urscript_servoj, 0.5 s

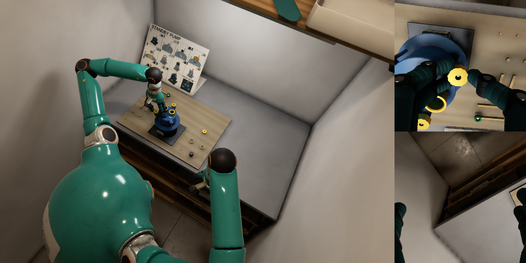R joints -5 140 77 104 -39 104 154, 325 -180 358, 0 0 -100, 0 100 0, 126, tips 0 -75 146, 12 74 147, -12 74 147. L joints 73 110 -29 124 -65 95 167, 363 356 184, 0 0 -100, -55 84 0, 15, tips 0 16 145, 12 -16 146, -12 -16 147. Torso joints 400. Base. Camera 72 -377 1145, 36 45 -82, 87 -49 11
servoj([-0.0948, 2.4481, 1.3354, 1.8161, -0.6760, 1.8117, 2.6894]) # right
rq_move(0) # right
set_thumb([0.000, -0.075, 0.146]) # right
set_index([0.012, 0.074, 0.147]) # right
set_middle([-0.012, 0.074, 0.147]) # right
servoj([1.2737, 1.9275, -0.5074, 2.1724, -1.1275, 1.6564, 2.9060]) # left
rq_move(225) # left
set_thumb([0.000, 0.016, 0.145]) # left
set_index([0.012, -0.016, 0.146]) # left
set_middle([-0.012, -0.016, 0.147]) # left
set_torso([0.400])
set_base([0.000, 0.000, 0.0000])

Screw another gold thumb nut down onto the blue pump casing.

servoj([1.2494, 1.9170, -0.4807, 2.1641, -1.1320, 1.6620, 1.9257]) # left
rq_move(255) # left
set_thumb([0.000, 0.007, 0.141]) # left
set_index([0.012, -0.009, 0.144]) # left
set_middle([-0.012, -0.007, 0.144]) # left
set_base([0.000, 0.000, -0.0001])
